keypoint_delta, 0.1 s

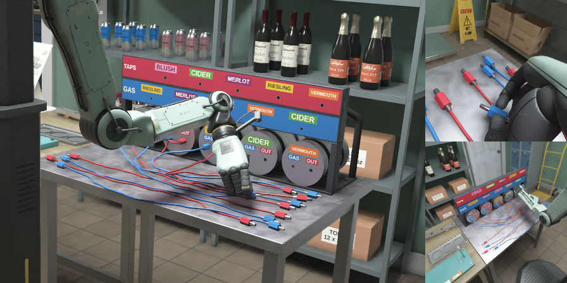R 132 536 1496, 39 92 -3, -7 0 -100, 0, tips 22 46 128, 24 76 130, 8 53 84, -13 49 75. Base. Camera 558, 2 25 97, 100 -7 0

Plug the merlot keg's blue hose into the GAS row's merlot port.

R500487500t501502499i501498499m500500500r500500501 B500500500
